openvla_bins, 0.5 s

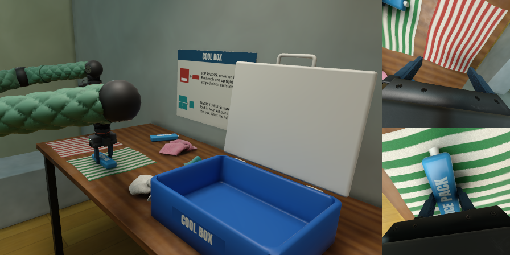R -395 146 1295, -3 96 27, 75 -15 64, 50. L -501 -97 1507, -4 96 27, -77 -20 61, 110. Camera 525, 3 -96 -27

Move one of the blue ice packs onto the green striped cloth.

134 126 134 128 128 128 92 128 128 128 128 128 128 255
